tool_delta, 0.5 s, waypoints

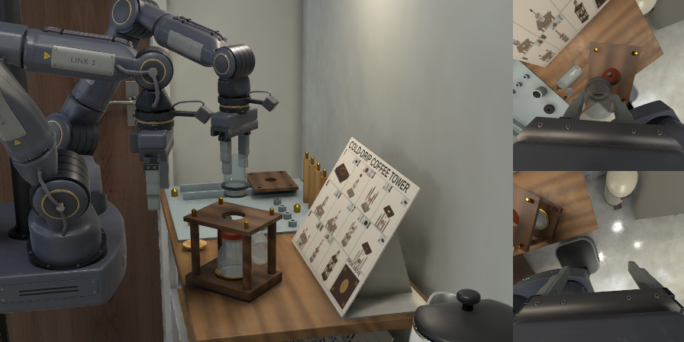R -178 419 1285, 0 100 0, -1 0 -100, 110. L -49 449 1565, 0 100 0, -56 0 -83, 50. Base. Camera 712, 0 28 96, 100 1 0

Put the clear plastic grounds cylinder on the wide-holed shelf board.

R500500500500500500500 L519535522500500500488 B500500500
